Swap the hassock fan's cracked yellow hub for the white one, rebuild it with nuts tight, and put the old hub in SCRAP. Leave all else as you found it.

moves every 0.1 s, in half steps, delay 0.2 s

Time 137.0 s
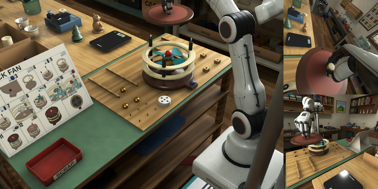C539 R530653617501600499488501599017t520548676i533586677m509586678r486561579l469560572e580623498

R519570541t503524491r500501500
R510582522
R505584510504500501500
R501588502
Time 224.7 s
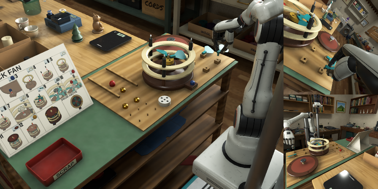C539 R597701591498600508427493568000t519551676i523582678m509563591r486561581l469559574e603611471

Rt501503499i500497499m500500501r500499501l501499501
Rm500499503r500499502l501499502
Rm500499504r500499503l501499503
Rr500499503
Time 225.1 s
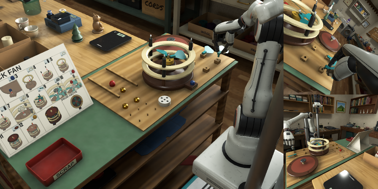C539 R598702592498600508426493567001t519551676i523582678m509563592r486560582l469558574e603611471

hold
Rm499500502l500499501
hold
hold
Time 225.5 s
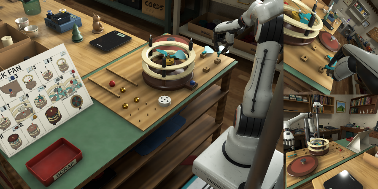C539 R598702592498600508426493567000t519551676i522582678m509562596r486559585l469557577e603611471

R499508498501502496500
R497516495502506494500
R495516494504504495500
R499512498
R499510502500500500500
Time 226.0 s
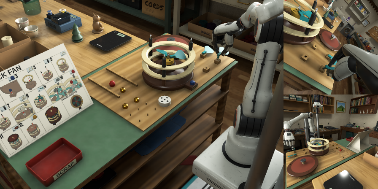C539 R597705591501600509428494569000t519551676i522582678m509562596r486559585l469557577e602611470

R499508502
R499504502
R498504501
R498506501
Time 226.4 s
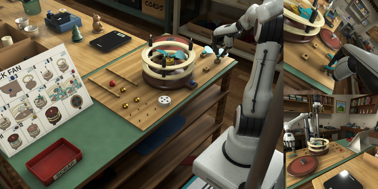C539 R597707592501600509428495569000t519551676i522582678m509562596r486559585l469557577e602611471

R500504500
R500502500
hold
hold
